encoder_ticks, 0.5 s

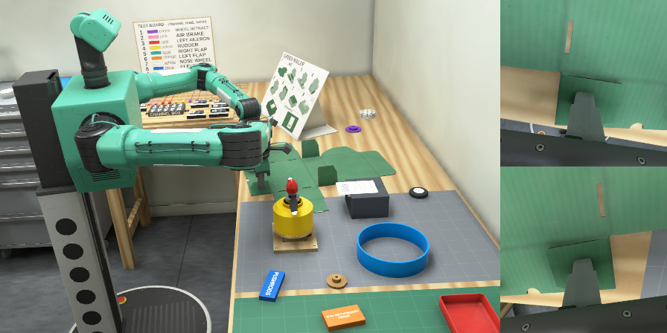R joints 95 28 -108 107 -89 66 -102, 521 -49 19, -1 13 -99, 0 -99 -13, 0. L joints 82 40 -93 112 83 -77 72, 522 122 19, 1 -14 -99, 0 -99 14, 0. Torso joints 608. Base. Camera 346 -1496 809, 9 89 -44, 99 -13 -7
3129,2366,814,3270,1039,2797,887,0,2981,2508,992,3322,2991,1170,2866,0,608,0,0,2048

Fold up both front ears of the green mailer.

3205,2379,832,3292,1107,2874,883,0,3040,2514,1020,3331,3046,1098,2843,26,607,0,0,2048
